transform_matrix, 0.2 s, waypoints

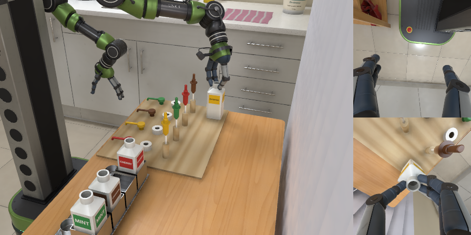R 671 60 900, -1 0 -100, -71 71 0, 20, tips 0 -18 144, 12 19 146, -12 18 146. L 122 223 696, 0 0 -100, -100 0 0, 126, tips 0 75 145, 12 -74 147, -12 -74 147. Base. Camera 871 -1015 1394, -27 82 -50, 95 31 1
right matrix: -0.708 -0.707 -0.008 0.671 -0.707 0.708 -0.001 0.060 0.006 0.005 -1.000 0.900; gripper: 0.020; thumb: 0.000 -0.018 0.144; index: 0.012 0.019 0.146; middle: -0.012 0.018 0.146
left matrix: 0.000 -1.000 -0.002 0.122 -1.000 0.000 -0.001 0.223 0.001 0.002 -1.000 0.696; gripper: 0.126; thumb: 0.000 0.075 0.145; index: 0.012 -0.074 0.147; middle: -0.012 -0.074 0.147
base: 0.000 0.000 0.000

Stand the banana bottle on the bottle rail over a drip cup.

right matrix: -0.708 -0.706 -0.006 0.671 -0.706 0.708 -0.002 0.055 0.006 0.003 -1.000 0.912; gripper: 0.005; thumb: 0.000 -0.009 0.142; index: 0.012 0.011 0.144; middle: -0.012 0.011 0.144
left matrix: 0.000 -1.000 -0.002 0.122 -1.000 0.000 0.001 0.223 -0.001 0.002 -1.000 0.696
